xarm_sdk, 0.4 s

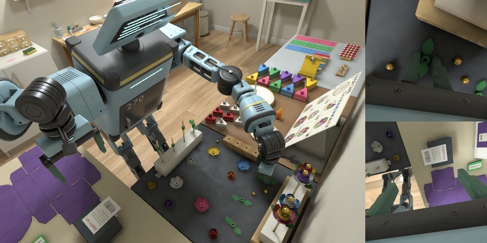R 321 -381 364, 0 0 -100, 0 -100 0, 110. L 675 109 20, 14 3 -99, 15 -99 -1, 22. Base. Camera 772 -450 819, -51 52 -68, 76 65 -7
right.set_servo_cartesian([321.2, -381.4, 363.9, -180.0, -0.1, 0.0])
right.set_gripper_position(850)
left.set_servo_cartesian([675.0, 108.9, 19.7, -179.6, -7.9, 8.5])
left.set_gripper_position(173)
base.move(0.0, 0.0, 0.0)

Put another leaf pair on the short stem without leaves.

right.set_servo_cartesian([321.1, -381.3, 364.0, -180.0, -0.1, 0.0])
left.set_servo_cartesian([675.0, 109.3, 12.4, -179.6, -7.9, 8.5])
left.set_gripper_position(127)
base.move(-0.1, 0.2, 0.0)
